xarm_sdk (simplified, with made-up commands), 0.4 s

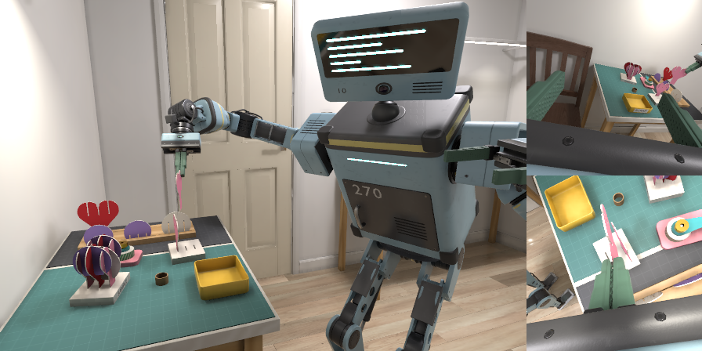R 532 -418 1029, 36 45 -82, 79 -61 0, 1. L 410 286 1117, 74 -67 -7, -66 -74 10, 110. Base. Camera 992 419 1205, -67 -71 -20, -72 69 -1
right.set_servo_cartesian([532.2, -417.8, 1029.3, 179.9, -35.3, 52.2])
right.set_gripper_position(8)
left.set_servo_cartesian([409.9, 285.7, 1117.1, 124.4, -82.9, 13.5])
left.set_gripper_position(850)
base.move(0.0, 0.0, 0.0)

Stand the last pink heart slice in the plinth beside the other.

right.set_servo_cartesian([526.1, -385.9, 979.6, 180.1, -35.6, 66.9])
right.set_gripper_position(0)
base.move(0.0, -0.1, 0.0)
